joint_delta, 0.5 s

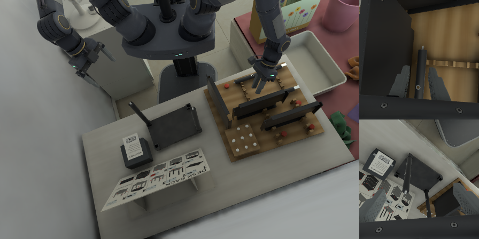R joints -21 5 -11 104 -6 67 -56, 403 -176 399, 10 24 -97, -92 40 0, 110. L joints 21 37 -44 117 78 46 -19, 352 416 120, 45 -27 -85, -88 -31 -37, 30. Torso joints 581. Base. Camera 852 252 1092, -34 -17 -93, -5 98 -17

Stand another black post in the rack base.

R500500500499500501500500 L593566528472665479303500 B500500500
